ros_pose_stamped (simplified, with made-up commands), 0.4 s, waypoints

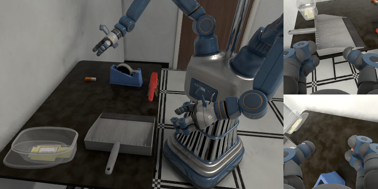R 601 -392 945, 89 9 -46, -14 -89 -44, 54, tips 0 -39 115, 15 38 117, -15 38 117. L 635 224 919, 54 -73 -43, -81 -59 -1, 42, tips 0 32 115, 15 -32 117, -15 -32 117. Camera 1044 544 1359, -50 -65 -57, -79 61 0
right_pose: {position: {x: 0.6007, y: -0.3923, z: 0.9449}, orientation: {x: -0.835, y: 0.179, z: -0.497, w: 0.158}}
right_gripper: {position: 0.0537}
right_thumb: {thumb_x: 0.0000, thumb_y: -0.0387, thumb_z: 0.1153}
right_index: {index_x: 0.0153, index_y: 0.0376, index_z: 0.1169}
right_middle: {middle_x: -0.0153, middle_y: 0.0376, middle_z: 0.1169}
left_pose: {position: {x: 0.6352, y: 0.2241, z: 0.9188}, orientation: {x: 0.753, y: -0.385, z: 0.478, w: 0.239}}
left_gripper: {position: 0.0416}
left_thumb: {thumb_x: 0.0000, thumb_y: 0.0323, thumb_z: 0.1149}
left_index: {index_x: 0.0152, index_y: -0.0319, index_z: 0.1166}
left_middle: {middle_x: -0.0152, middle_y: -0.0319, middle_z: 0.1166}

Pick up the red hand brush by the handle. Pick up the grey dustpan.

right_pose: {position: {x: 0.6615, y: -0.4035, z: 0.9462}, orientation: {x: -0.833, y: 0.372, z: -0.391, w: 0.122}}
right_gripper: {position: 0.0598}
right_thumb: {thumb_x: 0.0000, thumb_y: -0.0420, thumb_z: 0.1159}
right_index: {index_x: 0.0153, index_y: 0.0401, index_z: 0.1173}
right_middle: {middle_x: -0.0153, middle_y: 0.0401, middle_z: 0.1173}
left_pose: {position: {x: 0.7178, y: 0.1889, z: 0.8920}, orientation: {x: 0.814, y: -0.360, z: 0.417, w: 0.184}}
left_gripper: {position: 0.0443}
left_thumb: {thumb_x: 0.0000, thumb_y: 0.0345, thumb_z: 0.1159}
left_index: {index_x: 0.0152, index_y: -0.0327, index_z: 0.1169}
left_middle: {middle_x: -0.0152, middle_y: -0.0327, middle_z: 0.1169}
